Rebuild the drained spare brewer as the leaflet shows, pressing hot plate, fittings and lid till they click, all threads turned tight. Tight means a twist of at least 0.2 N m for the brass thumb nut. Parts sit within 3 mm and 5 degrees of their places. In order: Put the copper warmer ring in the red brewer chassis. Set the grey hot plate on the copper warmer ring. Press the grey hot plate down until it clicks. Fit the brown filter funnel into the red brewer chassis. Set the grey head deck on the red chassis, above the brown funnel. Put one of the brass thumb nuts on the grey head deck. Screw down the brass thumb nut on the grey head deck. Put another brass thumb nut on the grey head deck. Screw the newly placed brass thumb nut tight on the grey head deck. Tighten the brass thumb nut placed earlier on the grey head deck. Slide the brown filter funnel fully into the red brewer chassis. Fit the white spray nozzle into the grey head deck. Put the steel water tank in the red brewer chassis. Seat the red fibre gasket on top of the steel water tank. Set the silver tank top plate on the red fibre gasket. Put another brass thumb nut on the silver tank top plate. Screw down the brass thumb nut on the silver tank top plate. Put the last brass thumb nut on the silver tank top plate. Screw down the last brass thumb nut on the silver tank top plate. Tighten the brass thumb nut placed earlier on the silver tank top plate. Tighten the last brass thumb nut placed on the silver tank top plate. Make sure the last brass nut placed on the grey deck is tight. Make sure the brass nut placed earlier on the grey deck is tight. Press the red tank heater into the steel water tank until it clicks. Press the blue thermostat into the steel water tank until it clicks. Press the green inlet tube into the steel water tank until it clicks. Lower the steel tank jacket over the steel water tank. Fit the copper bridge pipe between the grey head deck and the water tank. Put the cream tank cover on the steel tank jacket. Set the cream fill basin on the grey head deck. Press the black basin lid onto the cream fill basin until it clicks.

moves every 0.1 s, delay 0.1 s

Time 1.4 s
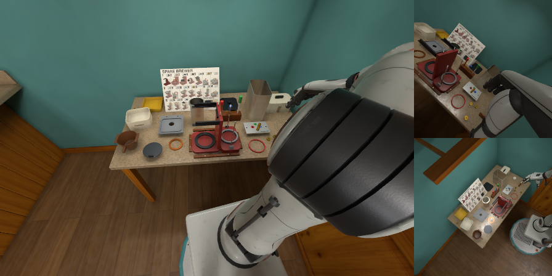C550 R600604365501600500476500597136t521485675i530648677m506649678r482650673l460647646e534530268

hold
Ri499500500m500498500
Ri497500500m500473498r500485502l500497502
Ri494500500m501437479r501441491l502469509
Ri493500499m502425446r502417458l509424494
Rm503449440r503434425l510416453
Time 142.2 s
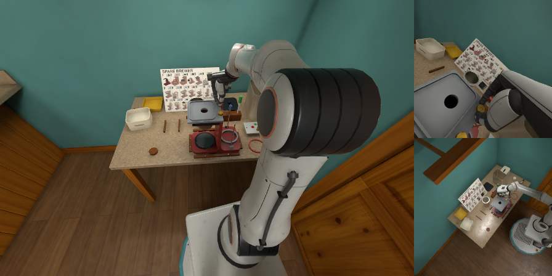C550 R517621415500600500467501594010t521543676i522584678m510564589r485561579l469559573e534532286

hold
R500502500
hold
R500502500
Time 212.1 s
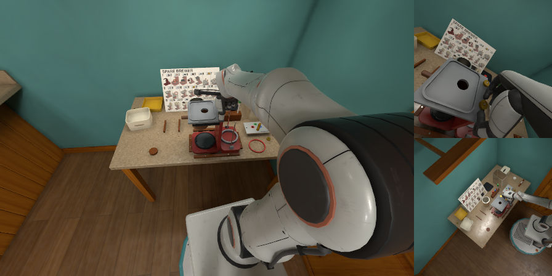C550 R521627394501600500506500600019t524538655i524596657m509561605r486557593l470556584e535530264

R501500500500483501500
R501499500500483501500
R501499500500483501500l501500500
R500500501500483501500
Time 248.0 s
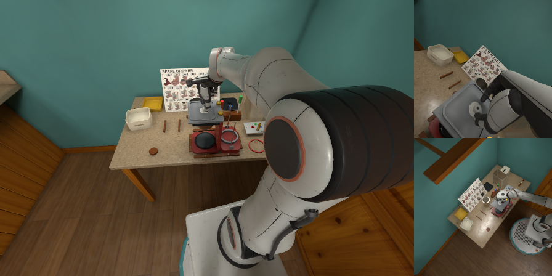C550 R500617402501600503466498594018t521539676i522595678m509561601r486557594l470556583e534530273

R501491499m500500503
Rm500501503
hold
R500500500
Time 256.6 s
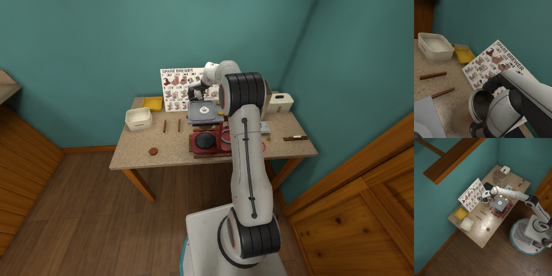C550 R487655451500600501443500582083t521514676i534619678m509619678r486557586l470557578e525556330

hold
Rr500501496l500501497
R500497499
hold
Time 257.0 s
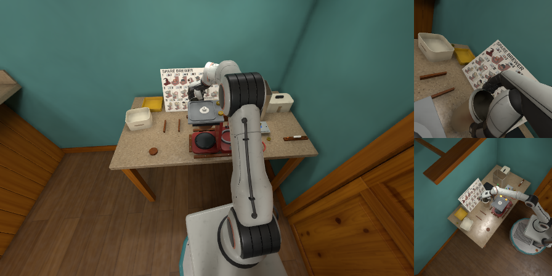C550 R486655451500600501443500582083t521514676i534619678m509619678r486558582l469559574e525556330

Rr499502498l500501499
hold
hold
R501495499
R501491499
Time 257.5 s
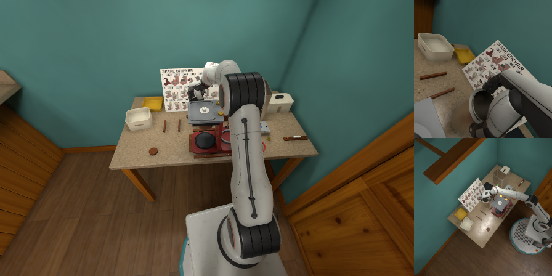C550 R486654451500600500443500582083t521514676i534619678m509619678r486560580l469560573e525556330

R502482499
R503473498
R506462497
R509454497
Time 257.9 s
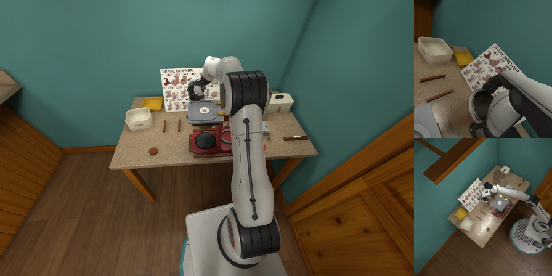C550 R487646451500600501444499583083t521514676i534619678m509619678r486560580l469560573e526554328

R512449497
R513447496
R514445495
R515445495499499500500
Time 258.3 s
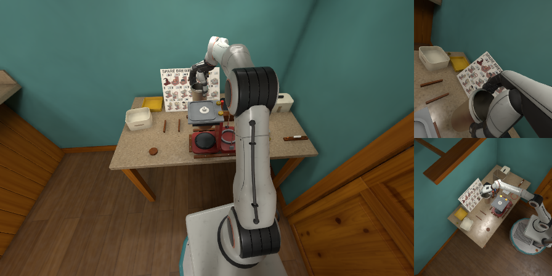C550 R491628450500600501444499583083t521514676i534619678m509619678r486560580l469560573e528550323

R515446495
R515446495
R514445495
R514445495
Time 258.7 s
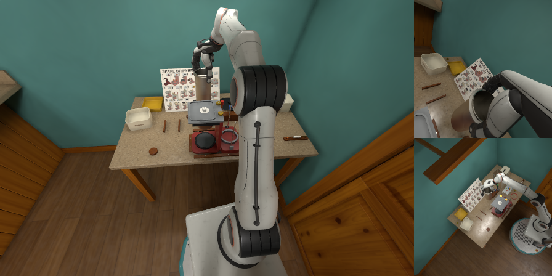C550 R498602448500600501443499582083t521514676i534619678m509619678r486560580l469560573e530547320

R514447495
R514448494
R515449493
R518452492
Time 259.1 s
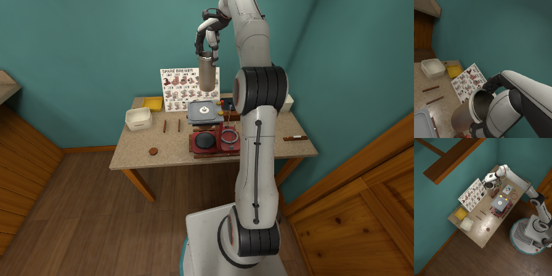C550 R504579445500600501443499582083t521514676i534619678m509619678r486560580l469560573e532549323

R524461489
R531472484
R538484479
R543492475
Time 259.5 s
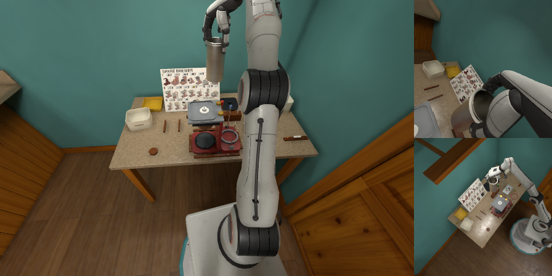C550 R515565440500600501443499582083t521514676i534619678m509619678r486560580l469560573e536552326

R545496471
R544499469
R541504469
R536510471
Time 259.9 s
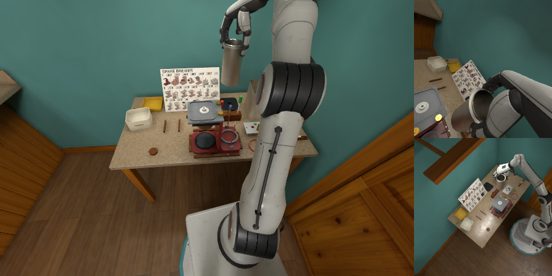C550 R535564428500600501443499582083t521514676i534619678m509619678r486560580l469560573e541542312

R529521476
R523531479499500500500
R518541482
R514545485
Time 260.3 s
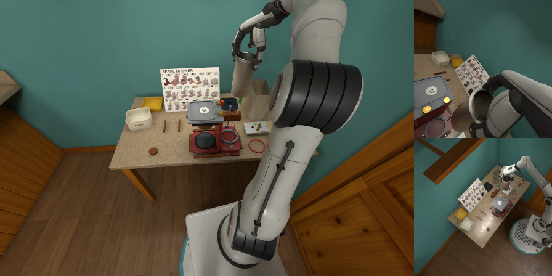C550 R547576419499600500443499582083t521514676i534619678m509619678r486560580l469560573e543536299

R512548486
R511549486
R512549485
R511549485
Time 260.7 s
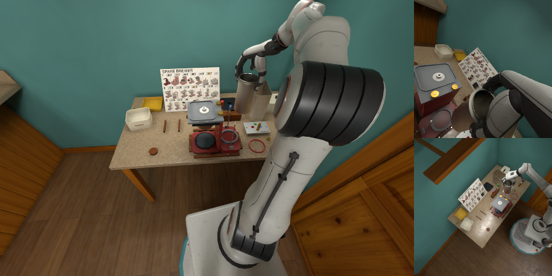C550 R552598413499600500443500582083t521514676i534619678m509619678r486560580l469560573e543534292

R507546486
R500541487
R488531489
R476522490
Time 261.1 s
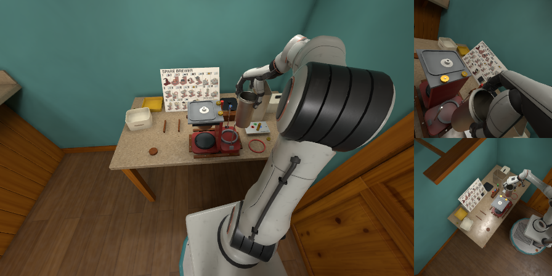C550 R554617408499600500443500582083t521514676i534619678m509618678r486560580l469560573e542533290

R468512493
R466505495
R473500497
R482499497
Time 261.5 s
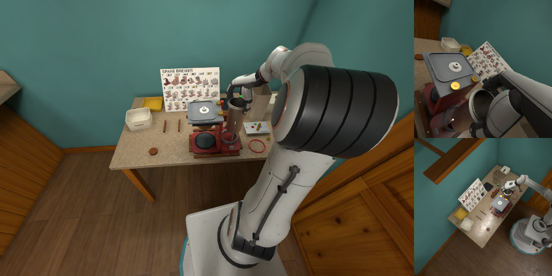C550 R541623406500600500443500582083t521514676i534619678m509619678r486560580l469560573e539532286

R493498498
hold
hold
hold
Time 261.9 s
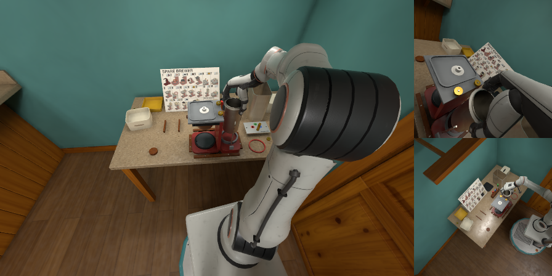C550 R538623405500600500443500582083t521514676i534619678m509619678r486560580l469560573e538532285

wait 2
R500499499
hold
R499499499
hold
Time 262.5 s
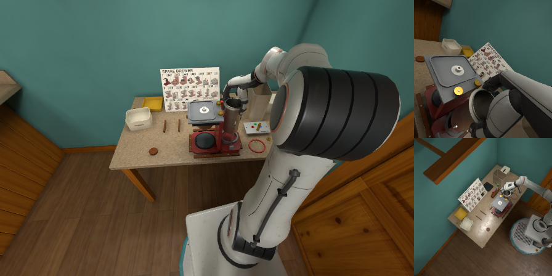C550 R538623405500600500443500582083t521514676i534619678m509619678r486560580l469560573e538532285

hold
hold
R501501498502500499500
R501506497504500499500
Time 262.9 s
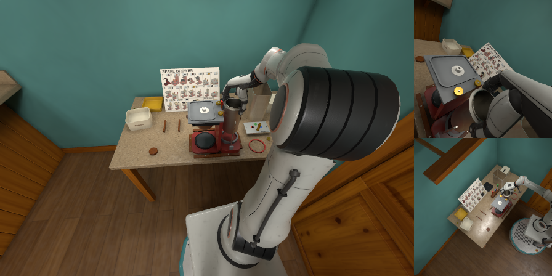C550 R537623405500600500443500582083t521514676i534619678m509619678r486560580l469560573e538532285

R501514497503500499500t502527498r500501499
R501521498502500499500
R500526499
R500526499
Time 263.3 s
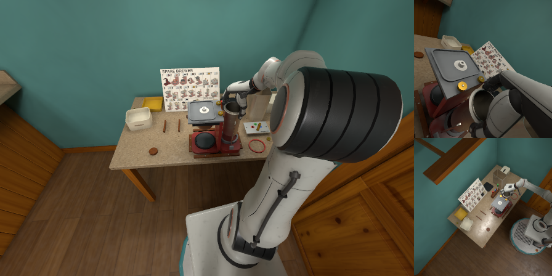C550 R538631405501600504443497582083t522514676i534619678m509618678r486561579l469560573e538532284

R500520499
R501513499
R500506498
hold
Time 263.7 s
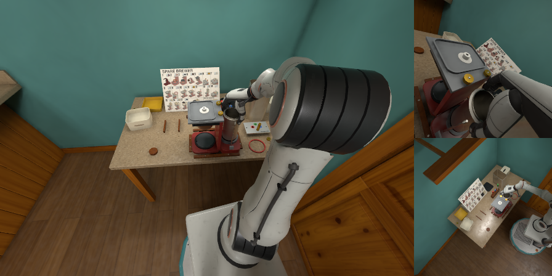C550 R538640405501600504443497582083t522514676i534619678m509618678r486561579l469560572e539532287

hold
hold
hold
R500499499501500499500
R500500498502500499500
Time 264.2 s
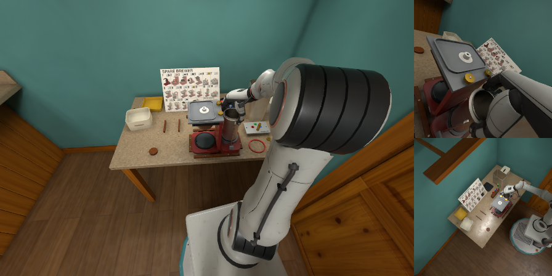C550 R538640405501600504443497582083t522514676i534619678m509618678r486561579l469560572e539532287

R500501497
R500503498
R500503499
R500503500
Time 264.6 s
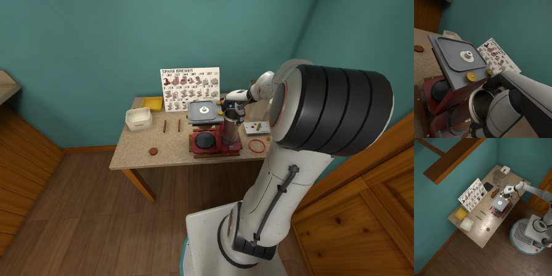C550 R538641405502600506443496582083t522514676i534619678m509618678r486561579l469560572e539532287

R500503499
R500504499
R500503499
R500503499
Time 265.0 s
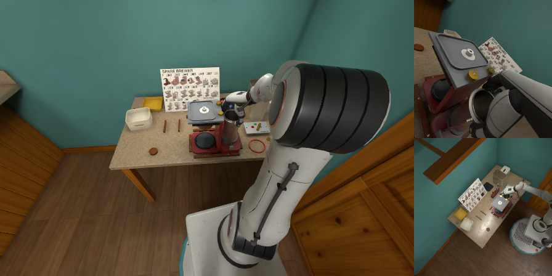C550 R538643405502600506443496582083t522514676i534619678m509618678r486561579l469560572e539532288

R500503499
R500503499
R501503499
R501502499
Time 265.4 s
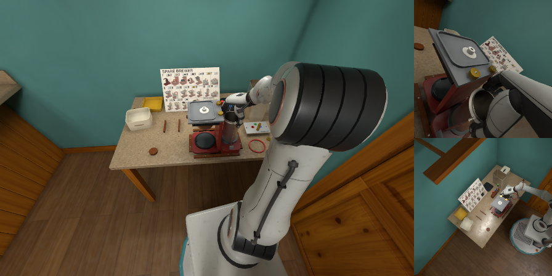C550 R538645405502600506443496582083t522514676i534619678m509618678r486561579l469560572e539533289

R500498499
hold
hold
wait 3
Rt501525498i498487500m500486498
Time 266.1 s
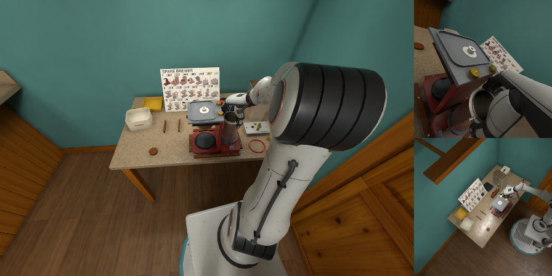C550 R538645405502600506443496582084t522514676i534619678m509618678r486561579l469560572e539533289

R500499499t501512499i499494500m500493499
Rt500499500i501500500m500499500
Ri500501500m500501500
Rt500499500i500502500m500502500
Rt500499500i500502500m500502500
Rt500498500i500503500m500503500
Rt500492500i500508500m500508500r500499502l500500503
Rt500487500i500512500m500513500r500497509l501497507
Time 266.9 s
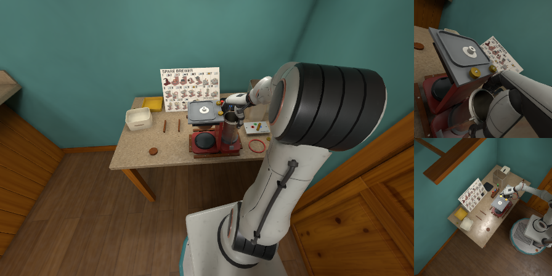C550 R538645405502600506443496582091t522510676i534623678m509621678r486561579l469560572e539533289

Rt500490500m500510500r500498506l502495506
Rt500496500r500499504l501497506
Rr500500503l500500504
Rl500501504
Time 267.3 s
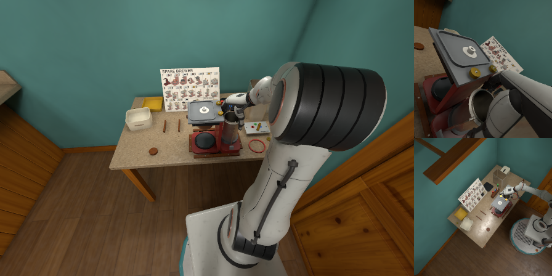C550 R538645405502600506443496582115t522498676i534634678m509634678r486558587l470556580e539533289

Ri499500500r500500503l501500503
Rr500500503
Rr500500503
Rr500500503
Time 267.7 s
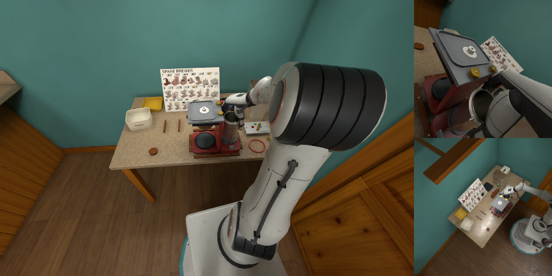C550 R538645405502600506443496582114t522499676i533635678m509634678r486558591l470556584e539533289

Rr500499502
hold
R500497499
R500493499
R500485500
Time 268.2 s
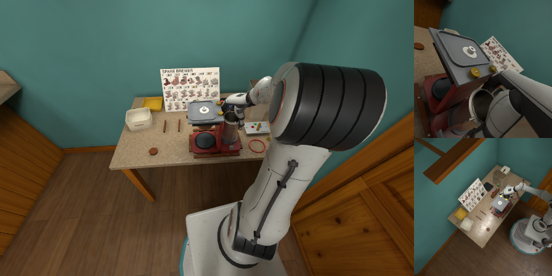C550 R538645405502600506443496582114t522499676i533635678m509634678r486557594l470556584e539533289

R500477500
R500472499
R500470499
R500468499
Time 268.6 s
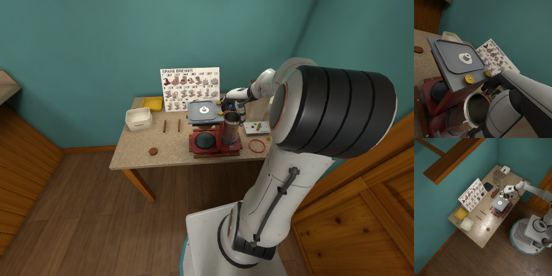C550 R538637405502600506443496582114t522499676i533635678m509634678r486557594l470556584e538532285

R500466499
R500469499
R500476500
R500486500
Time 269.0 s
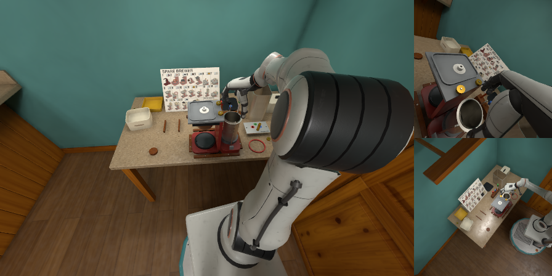C550 R538623404502600506443496582114t522499676i533635678m509634678r486557594l470556584e537531280

R500494499
hold
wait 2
Rt500498500i499502500m499490499
Rt500494500i495507500m498458485
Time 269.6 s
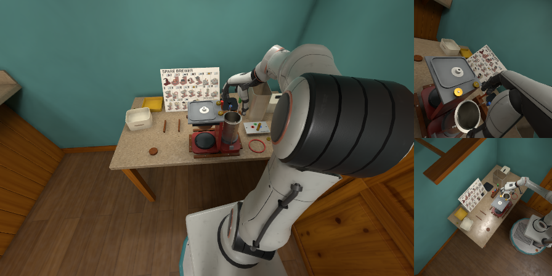C550 R538619404502600506443496582114t522499676i533635678m509634678r486557594l470556584e537531279

Rt500489500i491511500m499440459
Rt500489499i491510499m501447442
Ri494506499m504474453
Rm501492477
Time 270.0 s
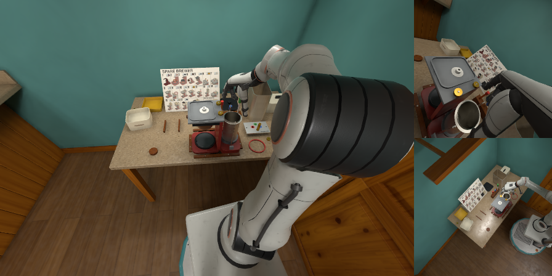C550 R538619404502600506443496582100t521487676i524647677m508570634r486557594l470556584e537531279

Rm500497490
Rt500499500m500500493
hold
hold
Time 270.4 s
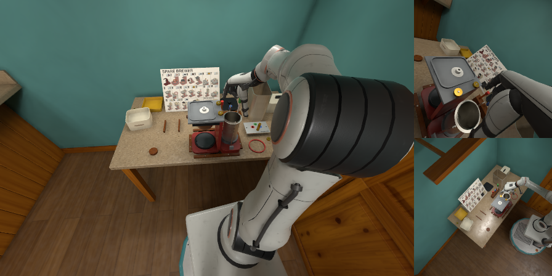C550 R538619404502600506443496582099t521484675i522649676m509561608r486557594l470556584e537531279

R505499498500500501500t500506501i499488502
R512499496499500501500t500511501i499482502
R522499492498500502500t500515501i500484501
R530500489498500503500i500488500
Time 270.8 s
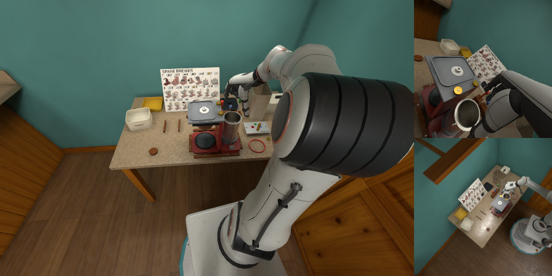C550 R540619404501600505443496582089t521489676i521636678m509562605r486557594l470556584e537531280

R539500486497500503500i500488500
R545500484496500503500t500500498i500487500
R546505484496500503500t499502498i500488497
R543511485496500503500t500508500i500488489
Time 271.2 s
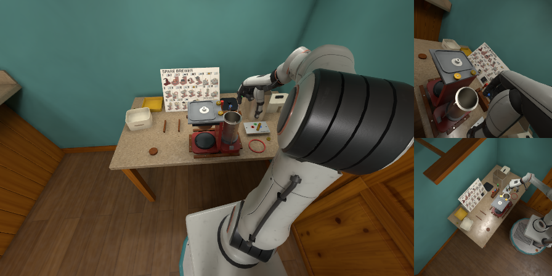C550 R556619398497600502443497582068t522501677i521619678m509562605r486557594l470556584e540531282

R535521487496500502500t500511500i502488480
R530530489497501501500t500512500i502489483
R524539490497501501500t500511500i502490492
R520544492498500501500t500510497i501490498
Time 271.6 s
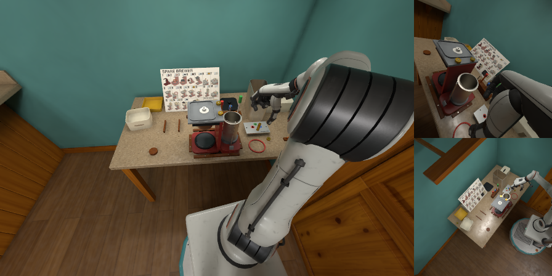C550 R570626393493600498443498582051t521510677i523602661m509562605r486557594l470556584e547533287

R518547493498500501500t500510491i501489500
R518548493t502512482i501495500
R518547492499500501500t502512482i501496500
R517546492t501509488
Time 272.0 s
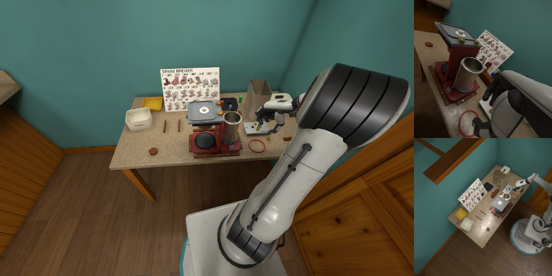C550 R580648389490599494443499582027t522528667i525590657m509562605r486557594l470556584e555537296

R517546493499500500500t501508495
R515545494499500500500t501507499
R512540495t501506500
R508533496500500500500
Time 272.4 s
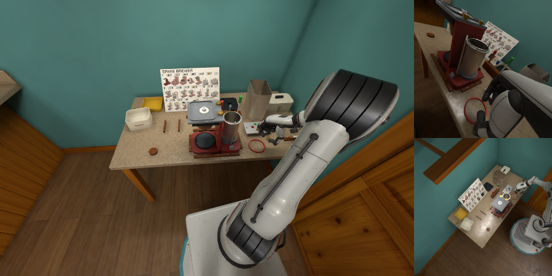C550 R587669387488599492443500582014t524540655i525588657m509562605r486557594l470556584e565544304

R504523497t500504500
R501514499t500500499i500498499
R499506499t500504497i500494497m500500498r500501497l500500498
Rt500500499i500499500m500500501r499500500l500499500
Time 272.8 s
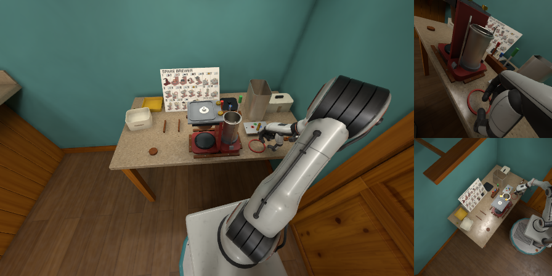C550 R590680386488599492443500582009t524544655i525587657m509562605r486557594l470556584e570549309

Rt500501501i500502501m500500501r500500501l500500501
hold
hold
hold
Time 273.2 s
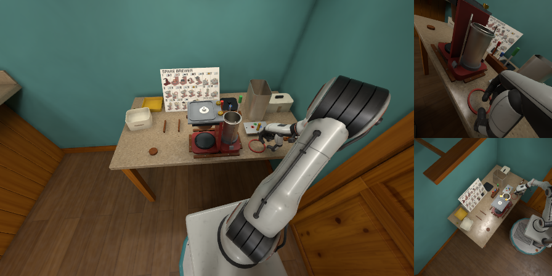C550 R590680386488599492443500582008t525545654i525587657m509562605r486557594l470556585e570549309

R500505499
R501511499
R502519499500501499500
R502523499
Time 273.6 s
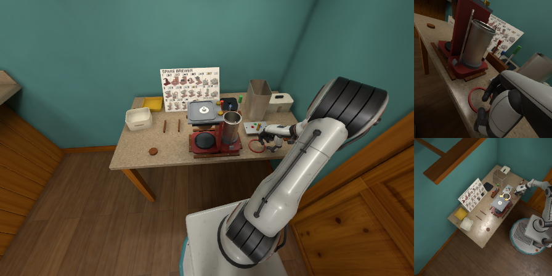C550 R590684386488599492443500582008t525545655i525587657m509562605r486557594l470556585e571550310

R500523499501500499500
R500517500
R500511499
R500506499
